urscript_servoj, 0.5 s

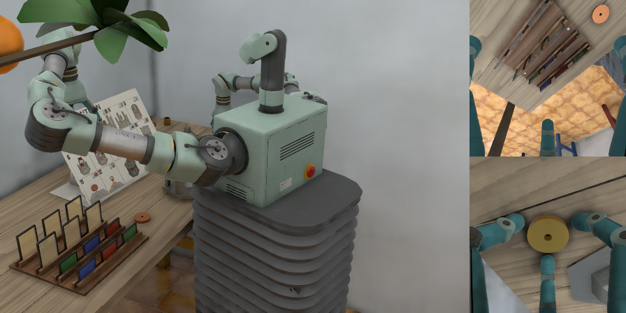R joints 86 44 -95 55 -118 98 103, 601 -426 15, 0 0 -100, 53 85 0, 60, tips 0 -37 147, 33 19 147, -33 19 147. L joints 128 59 -97 100 -123 145 -103, 415 352 323, 0 0 -100, 0 -100 0, 142, tips 0 82 147, 71 -41 147, -71 -41 147. Torso joints 291. Base. Camera -749 998 854, 61 -67 -43, -74 -67 1
servoj([1.4985, 0.7738, -1.6577, 0.9686, -2.0561, 1.7109, 1.8001]) # right
rq_move(148) # right
set_thumb([0.000, -0.037, 0.147]) # right
set_index([0.033, 0.019, 0.147]) # right
set_middle([-0.033, 0.019, 0.147]) # right
servoj([2.2415, 1.0227, -1.6912, 1.7465, -2.1470, 2.5376, -1.7969]) # left
rq_move(0) # left
set_thumb([0.000, 0.082, 0.147]) # left
set_index([0.071, -0.041, 0.147]) # left
set_middle([-0.071, -0.041, 0.147]) # left
set_torso([0.291])
set_base([0.000, 0.000, 0.0000])

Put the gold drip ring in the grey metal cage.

servoj([1.4939, 0.7690, -1.6576, 0.9564, -2.0544, 1.7072, 1.7946]) # right
rq_move(208) # right
set_thumb([0.000, -0.019, 0.142]) # right
set_index([0.011, 0.007, 0.140]) # right
set_middle([-0.010, 0.006, 0.140]) # right
